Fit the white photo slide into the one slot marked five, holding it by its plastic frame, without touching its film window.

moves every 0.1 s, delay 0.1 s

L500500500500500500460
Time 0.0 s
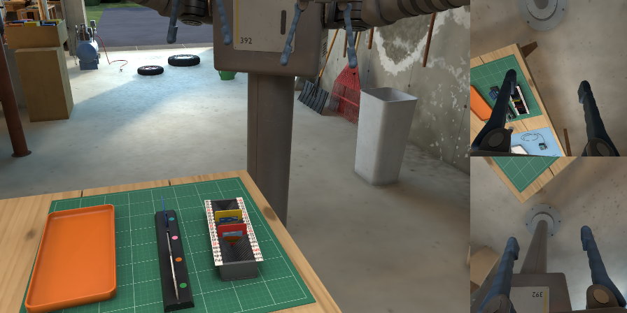C524 R480539495500600500402500522124e403492520 L545545461500600500598500480124e626501455

L497502496501496500460
L493504490502489500460
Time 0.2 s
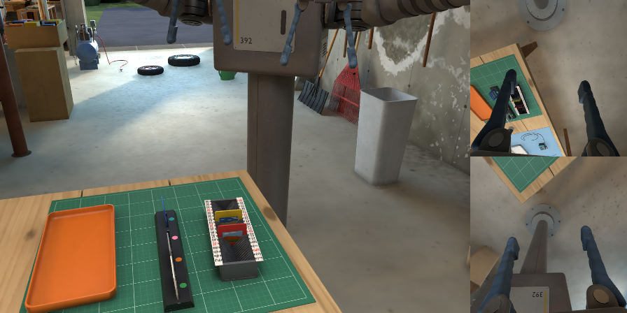C524 R480539495500600500402500522124e403492520 L545545461500600500598500480122e626501455

L485508480504477500460
L477512469506465500460
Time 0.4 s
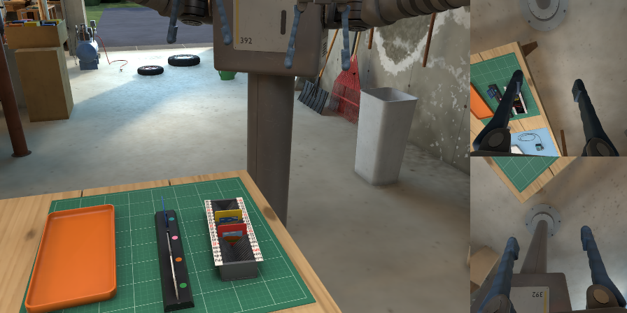C524 R480539495500600500402500522124e403492520 L544546459500600501599500486087e625501454

L471515461508456501460
L467517456509450502460
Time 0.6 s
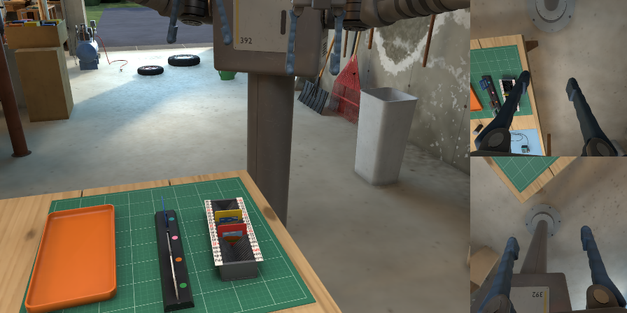C524 R480539495500600500402500522124e403492520 L540548454499600505600500506063e622502453

L465518454508448503477
L464519452508446505500
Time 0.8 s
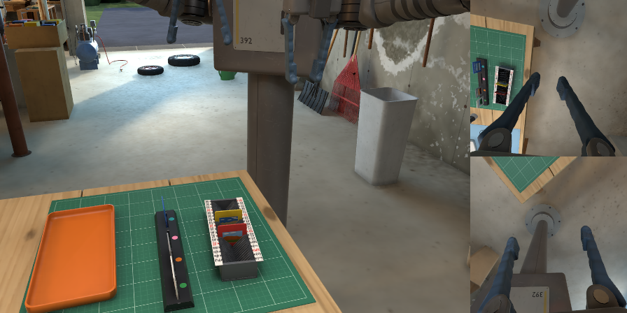C524 R480539495500600500402500522124e403492520 L534551447496599510594500533030e618505450

L464519452507446506500
L464519451506446507500e482536491
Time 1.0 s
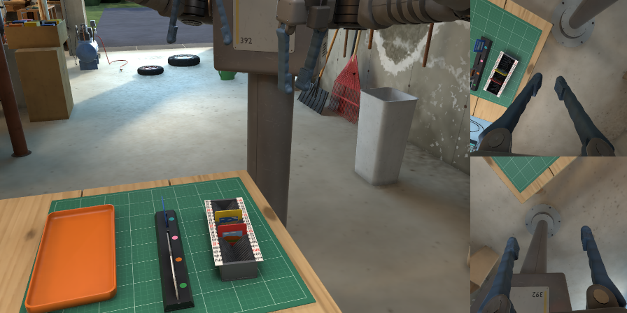C524 R480539495500600500402500522124e403492520 L527554438489599513576500565026e613512447

L463519451505446508500
L463519450504446509500
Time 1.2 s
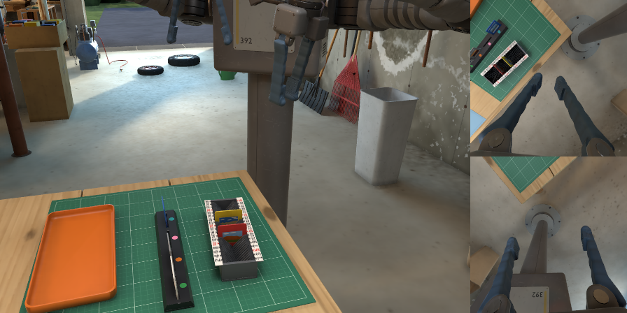C524 R480539495500600500402500522124e403492520 L523556432484598513560499580026e611514447

L464519450502446510500
L464518449500446511500
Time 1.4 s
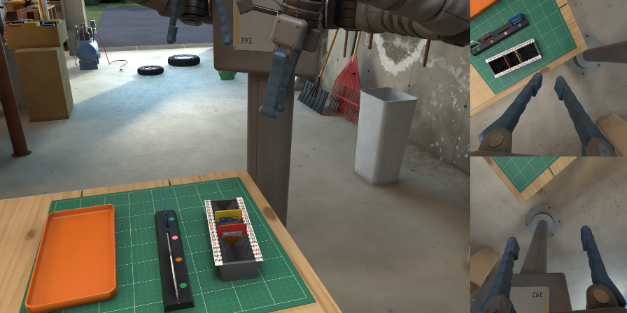C524 R480539495500600500402500522124e403492520 L517560424477597509533499594026e608520445

L464518449499445511500
L464517449498445511500
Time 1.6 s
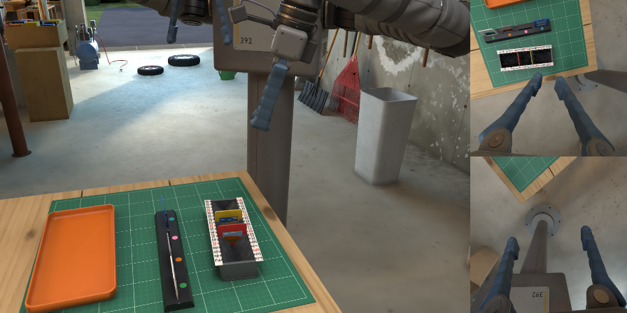C524 R480539495500600500402500522124e403492520 L511563416470595502504500600026e605525445

L465517448496445510500e472530498
L465517448494446510500e467526498
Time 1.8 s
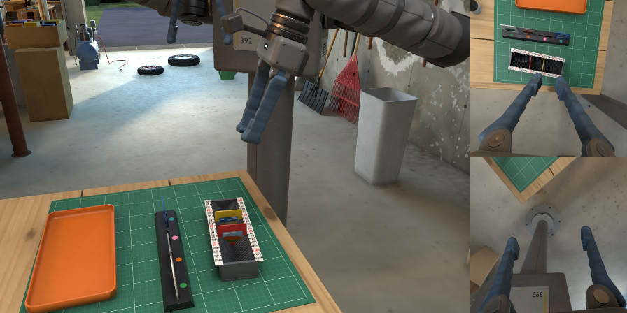C524 R480539495500600500402500522124e403492520 L505566408466594492474499597026e602530444

L465518448493446509500e465512497
L466518449492446508500e461494495
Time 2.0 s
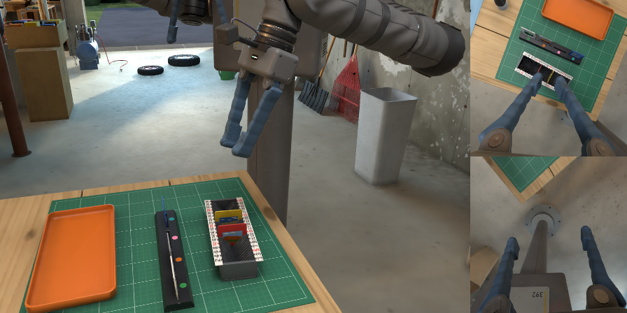C524 R480539495500600500402500522124e403492520 L500569400466592479447500585026e596534444

L467519449491446507500e454480495
L467519450489446506500e442472496
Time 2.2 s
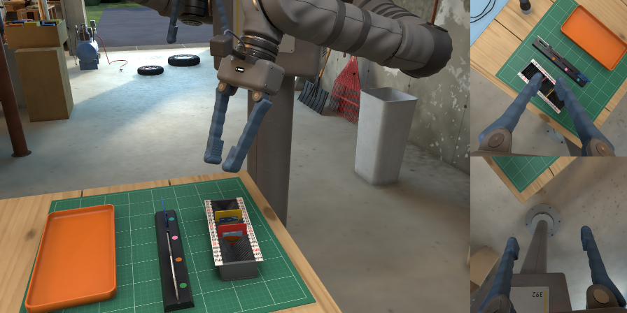C524 R480539495500600500402500522124e403492520 L494572392471590467425500566026e590535443

L469521451489446504500e429469501
L471523453488447502500e413470509
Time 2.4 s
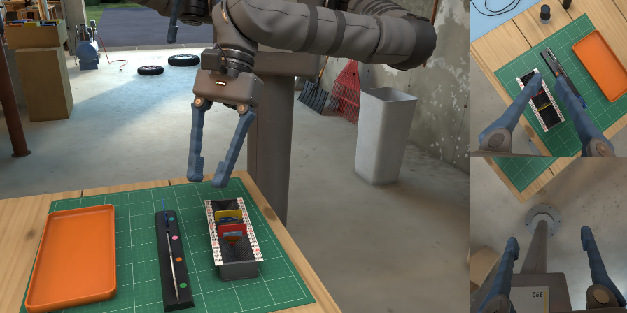C524 R480539495500600500402500522124e403492520 L489576384480588456409500541026e582531443

L475523457489453501500e406479518
L480522463490462500500e410491525
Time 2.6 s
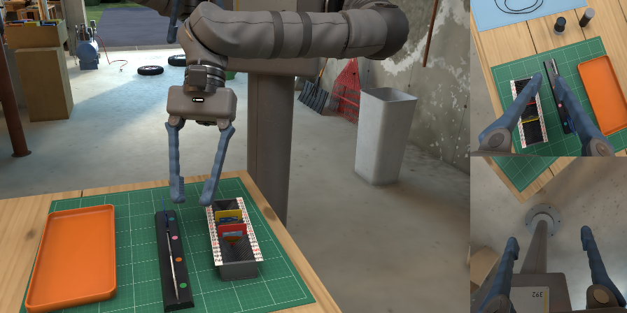C524 R480539495500600500402500522124e403492520 L484580377494585448401501513026e569526443

L483522470491470500500e414504533
L487522478493479500500e428511533
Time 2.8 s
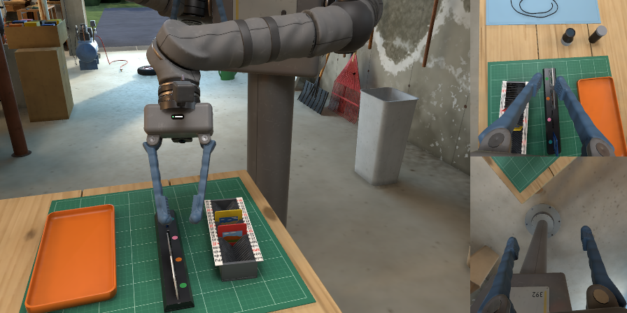C524 R480539495500600500402500522124e403492520 L481584371505583444400501492026e554524447

L491521487
L495516493
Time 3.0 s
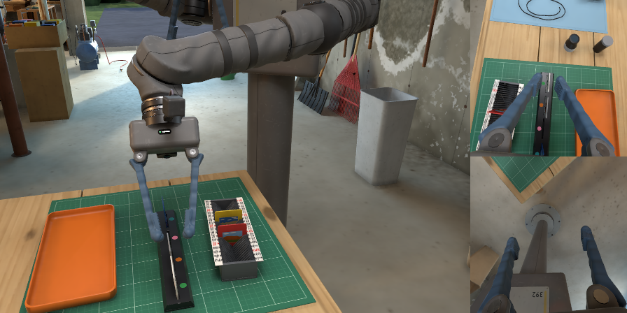C524 R480539495500600500402500522124e403492520 L479588368512581443402500480026e541525453

hold
hold
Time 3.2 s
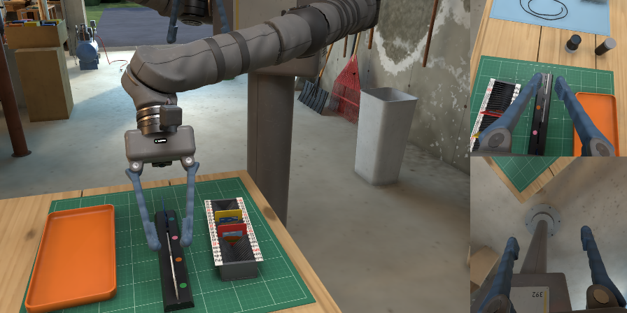C524 R480539495500600500402500522124e403492520 L479591367513580442402500478026e535527456

hold
hold
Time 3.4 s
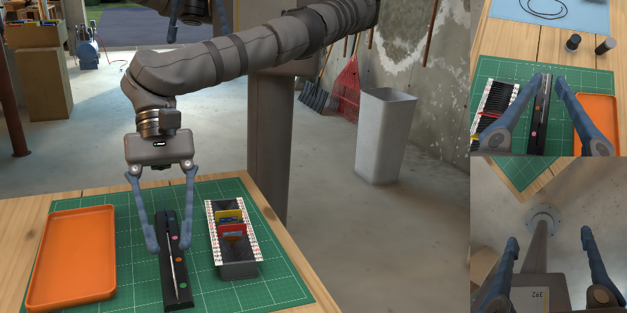C524 R480539495500600500402500522124e403492520 L478591367513580441402500478026e534528457

L500501499
L502505498500499500500
L503511498
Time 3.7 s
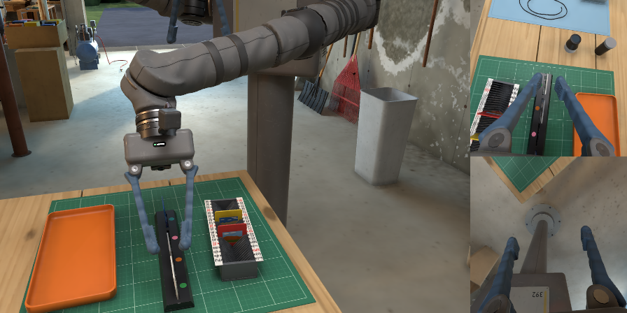C524 R480539495500600500402500522124e403492520 L478591367513580441402500478026e534528457

L504517498
L503520499500499500500
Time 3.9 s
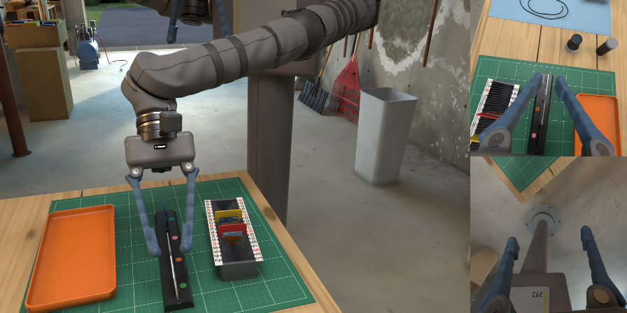C524 R480539495500600500402500522124e403492520 L479593366514580441403500477026e533529458

L503518499
L501515500
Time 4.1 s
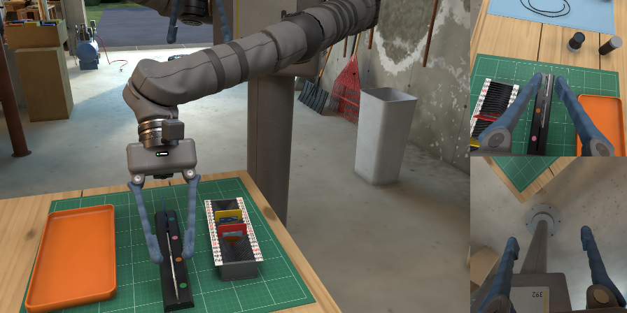C524 R480539495500600500402500522124e403492520 L479596366514580442403500477026e533531458

L501510499
L500509500
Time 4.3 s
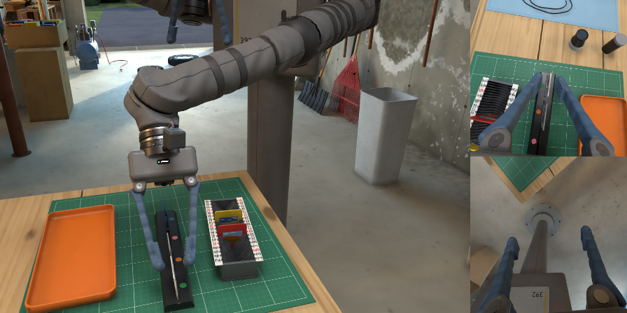C524 R480539495500600500402500522124e403492520 L480599366514580442403500476026e531533460

L500506500
hold
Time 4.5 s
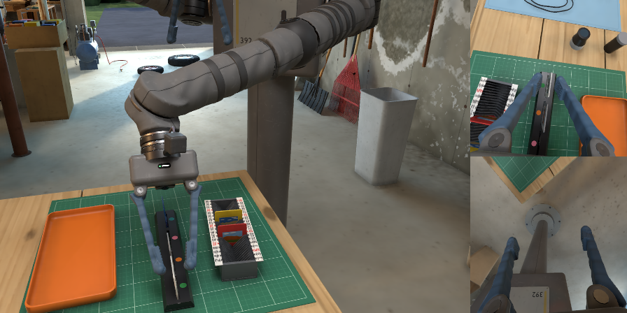C524 R480539495500600500402500522124e403492520 L480600366514580442403500476026e531534460

hold
L500500500500500500474
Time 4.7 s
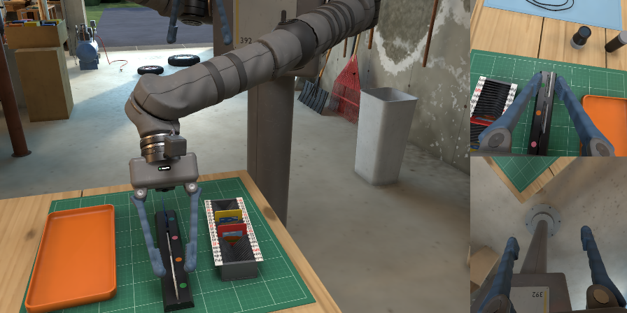C524 R480539495500600500402500522124e403492520 L480601366514580442403500476026e531534460

hold
hold
hold
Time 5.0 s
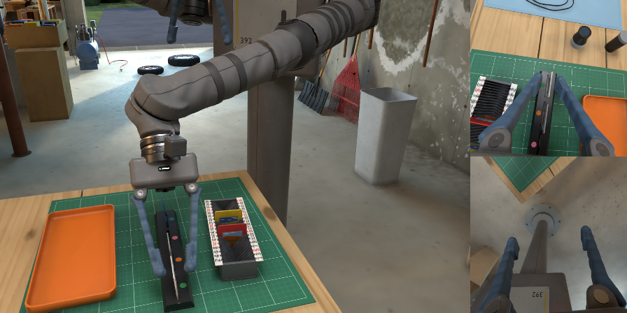C524 R480539495500600500402500522124e403492520 L480601366514580442403500476026e531534460

hold
hold
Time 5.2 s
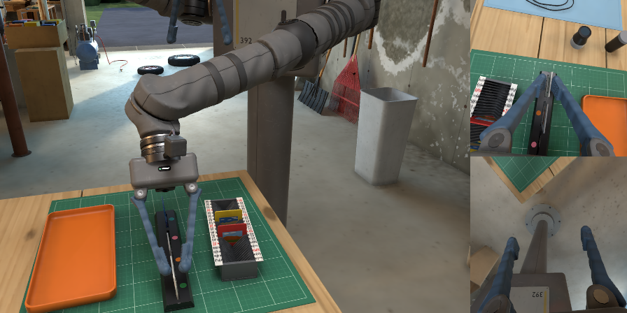C524 R480539495500600500402500522124e403492520 L480601366514580442403500476001e531534460

hold
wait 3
L500491500
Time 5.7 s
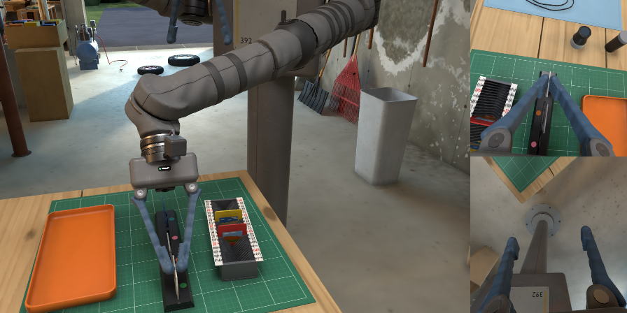C524 R480539495500600500402500522124e403492520 L480601366514580442403500476000e531534460

L500482499500501500500
L499473499500508500500
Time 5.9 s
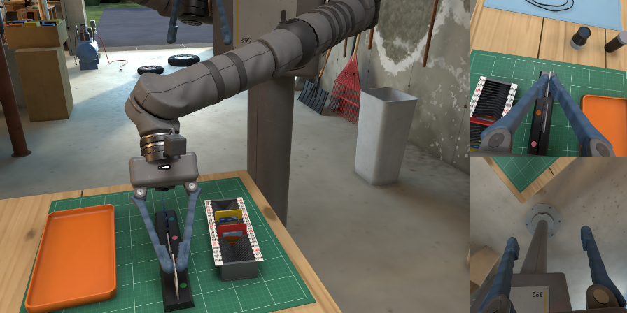C524 R480539495500600500402500522124e403492520 L480598366514580441403500477000e532533459

L500469500500517500500
L502468501500527500500
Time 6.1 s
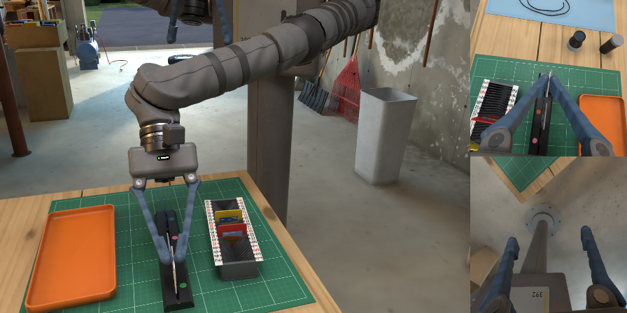C524 R480539495500600500402500522124e403492520 L479594366511579440401500483000e538529455

L506470504501535501500
L511475508501539501500
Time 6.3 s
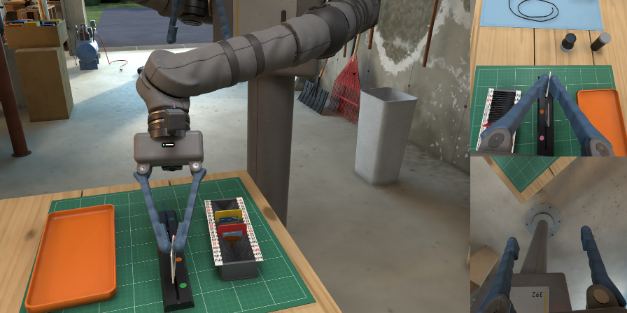C524 R480539495500600500402500522124e403492520 L480590366503579439400501495000e544527451

L516480512501541501500
L521487515501542501500
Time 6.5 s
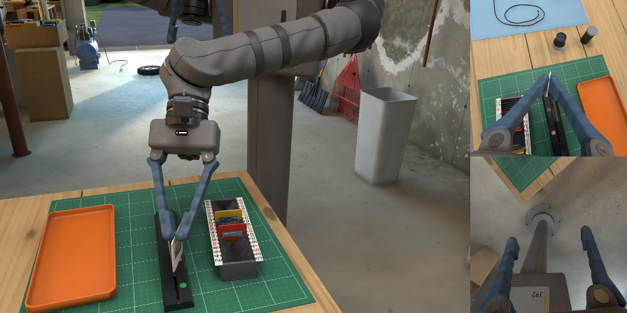C524 R480539495500600500402500522124e403492520 L482586367487580441402501522000e564523444

L523493517501543501500
L525497517501543501500
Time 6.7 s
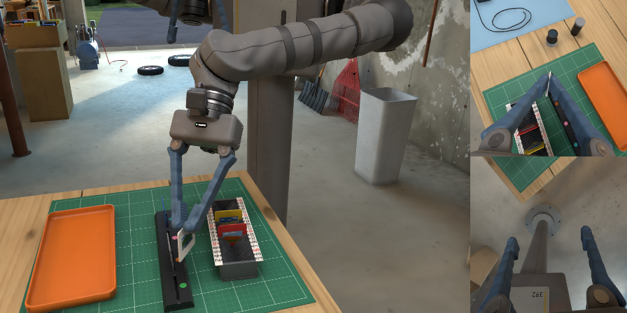C524 R480539495500600500402500522124e403492520 L486584370474580446410501544000e577522442

L525499517500543501500
L526499517500543501500
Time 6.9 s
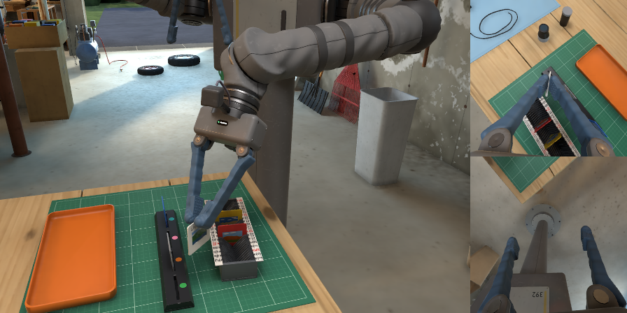C524 R480539495500600500402500522124e403492520 L489584372465580451419500559000e582523442

L526500518500543501500
L526501518500543501500
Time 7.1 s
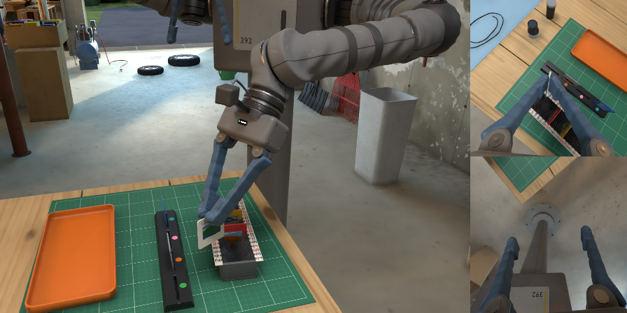C524 R480539495500600500402500522124e403492520 L493584375455580461435501576000e592524443

L525502517501542502500
L522506515501536502500
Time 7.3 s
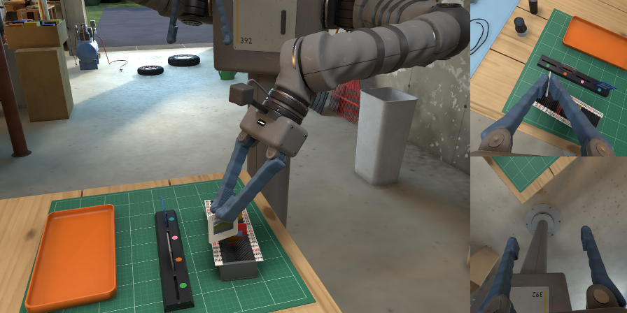C524 R480539495500600500402500522124e403492520 L497584378447580472454501589000e598526443

L517508512501529502500
L511507508500519501500
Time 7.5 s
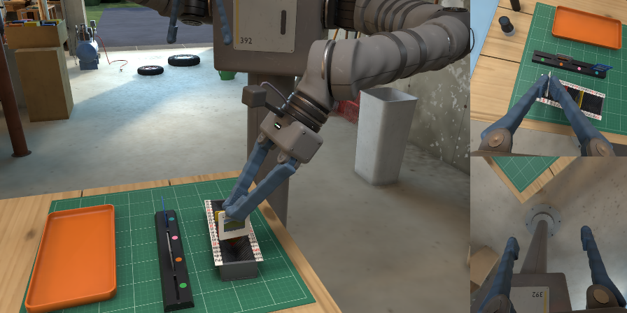C524 R480539495500600500402500522124e403492520 L501586380442580486476499597000e602529444

hold
L502502501
